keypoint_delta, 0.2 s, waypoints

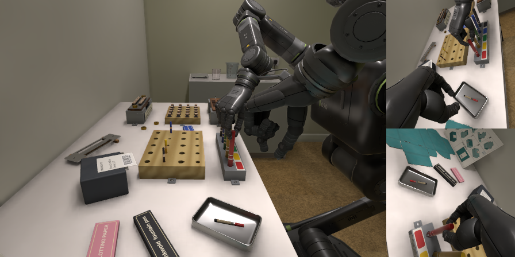R 118 260 582, 0 100 0, -75 0 -66, 2, tips 15 35 124, 16 59 125, 6 45 63, -10 42 56, -22 42 51. L 140 179 341, 0 100 0, 57 0 -82, 5, tips 16 -32 124, 16 -62 125, 7 -43 75, -10 -40 66, -22 -39 60. Base. Camera 402, 0 39 92, 100 -1 0

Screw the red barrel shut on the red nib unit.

R499500499501500490500500511t501507498i501492497m500500500r500500500l501499501 L500500500502499497497499505t500500500i500500500m500500499r500499500l501500499 B500500500
